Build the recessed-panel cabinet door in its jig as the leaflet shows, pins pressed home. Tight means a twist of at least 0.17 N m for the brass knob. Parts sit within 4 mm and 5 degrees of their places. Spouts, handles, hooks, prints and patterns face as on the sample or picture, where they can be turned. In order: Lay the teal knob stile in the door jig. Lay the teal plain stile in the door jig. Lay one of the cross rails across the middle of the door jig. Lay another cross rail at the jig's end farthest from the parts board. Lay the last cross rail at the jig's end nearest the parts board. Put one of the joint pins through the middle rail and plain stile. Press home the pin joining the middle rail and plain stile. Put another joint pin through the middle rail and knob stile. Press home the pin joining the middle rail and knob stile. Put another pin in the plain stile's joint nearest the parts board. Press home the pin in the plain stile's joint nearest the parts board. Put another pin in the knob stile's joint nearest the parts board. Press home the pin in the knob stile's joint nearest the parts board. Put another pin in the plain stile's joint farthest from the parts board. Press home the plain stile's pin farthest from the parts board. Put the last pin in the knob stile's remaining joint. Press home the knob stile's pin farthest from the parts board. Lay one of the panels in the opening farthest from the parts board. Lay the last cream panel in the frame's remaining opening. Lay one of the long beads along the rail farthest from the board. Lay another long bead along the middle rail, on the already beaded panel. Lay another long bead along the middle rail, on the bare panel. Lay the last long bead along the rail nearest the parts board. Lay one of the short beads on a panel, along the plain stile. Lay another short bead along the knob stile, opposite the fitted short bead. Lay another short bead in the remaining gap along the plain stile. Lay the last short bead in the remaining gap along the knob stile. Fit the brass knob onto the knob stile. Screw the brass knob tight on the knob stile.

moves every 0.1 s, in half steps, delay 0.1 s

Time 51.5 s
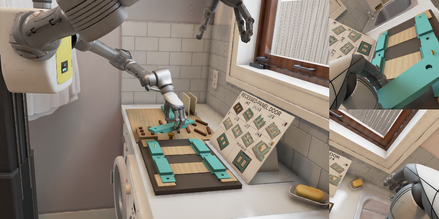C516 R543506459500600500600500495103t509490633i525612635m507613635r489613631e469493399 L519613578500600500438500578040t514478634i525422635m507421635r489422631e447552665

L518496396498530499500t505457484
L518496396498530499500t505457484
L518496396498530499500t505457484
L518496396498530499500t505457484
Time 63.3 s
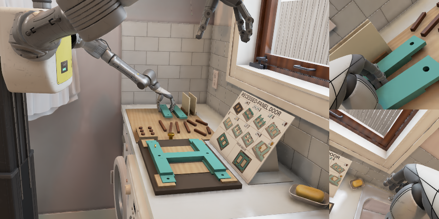C516 R543506460500600500600500495103t509490633i525612635m507613635r489613631e469493399 L511630697500600500402500482051t513483634i525416636m507416636r489415631e408538683

hold
hold
Lt500497500i500504500m500504500r500504500
Lt501496500i500505500m500506500r500505500
Lt501496500i500505500r500505500
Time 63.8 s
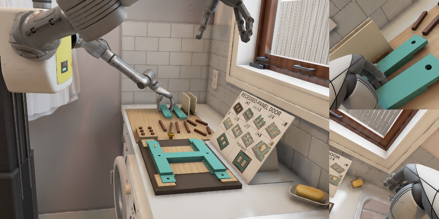C516 R543506460500600500600500495103t509490633i525612635m507613635r489613631e469493399 L511630698500600500402500482049t513482634i525416636m507416636r489416631e408538683

Lt501496500i500505500m500506500r500505500
Lt500499500i500501500m500501499r500506500
Lt501483497i499508498m500505498r500502499
Lt503467491i498517496m500509497r500504499
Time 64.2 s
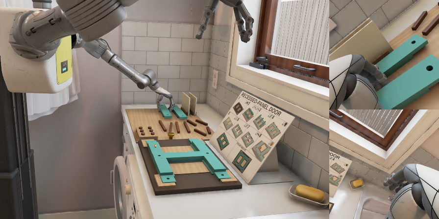C516 R543506460500600500600500495103t509490633i525612635m507613635r489613631e469493400 L511630698500600500402500482044t513482634i525421636m507421636r489422632e408538683

Lt505455484i498523493m500512496r500506498
Lt505457485m499513496r500506499
Lt505457485i498525493m499514496
Lt505457485
Lt504457484
Lt505457484r500506499
L498486499t504457484
L498466499t504457484
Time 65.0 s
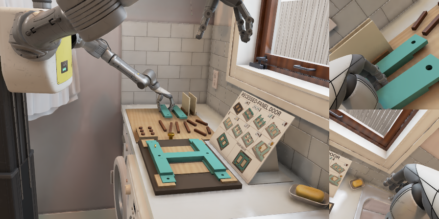C516 R543506460500600500600500495103t509490633i525612635m507613635r489613631e469493400 L511630698500600500402500482040t514478634i525422635m506422635r489421631e408538683

L499444487t504457484r500507498
L501428468t504457484
L504430443500504500500t504457484
L509448416500510500500t504457484r500506499
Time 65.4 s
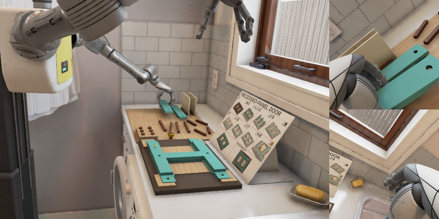C516 R543506460500600500600500495103t509490633i525612635m507613635r489613631e469493399 L511620695500600500402500482040t514479634i525422635m506422635r489422631e406531684

L511470397500518500500t504457484
L512486389500522500500t504457484
L513496388500524500500t504457484e524516495
L513498388497526501500t504457484e529520493
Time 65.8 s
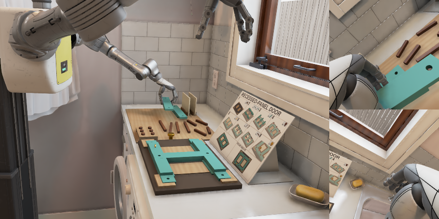C516 R543506460500600500600500495103t509490633i525612635m507613635r489613631e469493400 L514613675500600501400500493040t514479634i525422635m506422635r488422631e406530685

L511498389497526501500t504457484e533530491
L511498389500524500500t504457484e534534489
L511498389500524500500t504457484
L512496389498526499500t504457484
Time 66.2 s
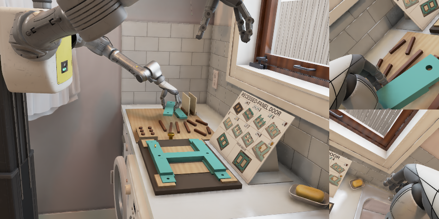C516 R543506460500600500600500495103t509490633i525612635m507613635r489613631e469493400 L517613650500600501401500512040t514479634i525422635m506422635r488422631e412535683

L512496389498526499500t504457484
L512496389498524499500t504457484
L511498389500524500500t504457484
L511498389500524500500t504457484
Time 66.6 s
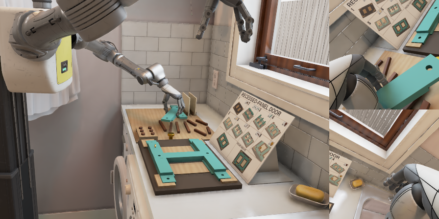C516 R543506460500600500600500495103t509490633i525612635m507613635r489613631e469493399 L520613626500600500405500531040t514479634i525422635m506422635r488422631e422543679

L512496389498524499500t503457484
L512496389497524501500t503457484
L510498390500524500500t503457484
L510496390500526500500t503457484e571522455
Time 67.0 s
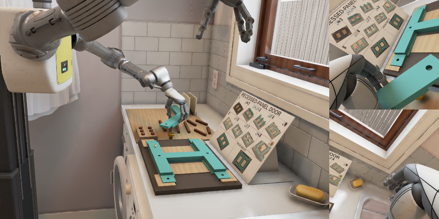C516 R543506459500600500600500495103t509490633i525612635m507613635r489613631e469493399 L523613602500600500412500548040t514479634i525422635m506422635r488422631e434552671

L512496389498526499500t503457484e573520450
L512496389498524499500t503457484e571522444
L512498391498524499500t503457484
L512498391500524500500t503457484
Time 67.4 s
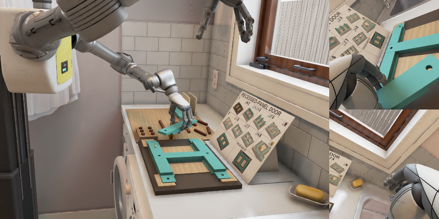C516 R543506459500600500600500495103t509490633i525612635m507613635r489613631e469493399 L526613577500600500423500564040t514479634i525422635m506422635r488422631e449557661

L512496391500524500500t503457484
L510496390498524499500t503457484
L512496391498524499500t503457484
L511496393498524499500t503457484
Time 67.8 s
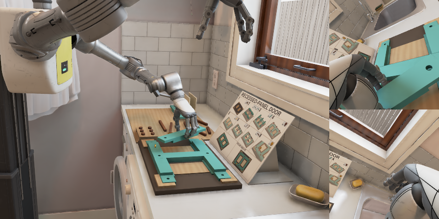C516 R543506459500600500600500495103t509490633i525612635m507613635r489613631e469493399 L529613553500600500436500577040t514479634i525422635m506422635r488422631e464560646

L511496393498524499500t503457484
L511496393498524499500t503457484
L512496391498524499500t503457484
L511496393498524499500t503457484
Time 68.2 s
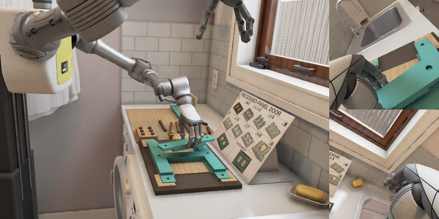C516 R543506459500600500600500495103t509490633i525612635m507613635r489613631e469493399 L532613529499600500452500588040t514479634i525422635m506422635r488422631e476560627

L511498393501524498500t503457483
L511496393499524497500t502457483e539474393
L509498401498522499500t502457484
L510504415498520499500t502457484
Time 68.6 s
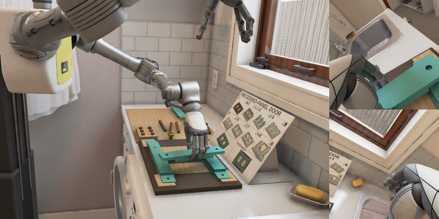C516 R543506459500600500600500495103t509490633i525612635m507613635r489613631e469493399 L535613504499600500469500595040t514478634i525422635m506422635r488421631e486556605

L505514441498514499500t502457484
L501522474t502457484
L499520497t502457484
L498508505499500497500t502457484
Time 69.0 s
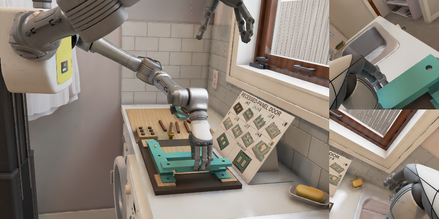C516 R543506459500600500600500495103t509490633i525612635m507613635r489613631e469493399 L537617490499600500479500598040t514478634i525422635m506422635r488421631e488554590

Lt502457484
Lt502457484
Lt502457484
Lt502457484m500513496
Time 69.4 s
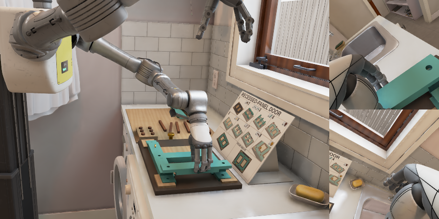C516 R543506459500600500600500495103t509490633i525612635m507613635r489613631e469493399 L537618491500600500479500598040t514478634i525422635m506422635r488421631e488555590

Lt502457484
L497496507t502457484
Lt502457484
Lt502457484
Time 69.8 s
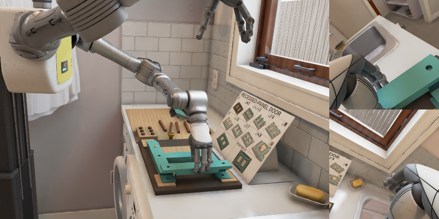C516 R543506459500600500600500495103t509490633i525612635m507613635r489613631e469493399 L537618491500600500479500598040t514478634i525422635m507422635r488421631e488555590

Lt502457484
Lt501457484
L497500501t501457484
L500510500501500498500t501457484r501507498
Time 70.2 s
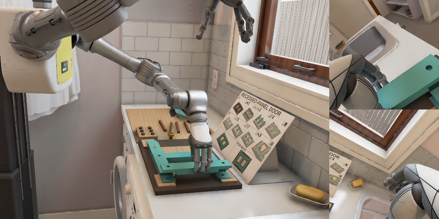C516 R543506459500600500600500495103t509490633i525612635m507613635r489613631e469493399 L537618491500600500479500598040t514478634i525422635m507422635r488421631e488555590

L501520498502500496500t501457484
L502522496501500494500t501457484
L498518495501500494500t501457484
L492510499t501457484r500506499
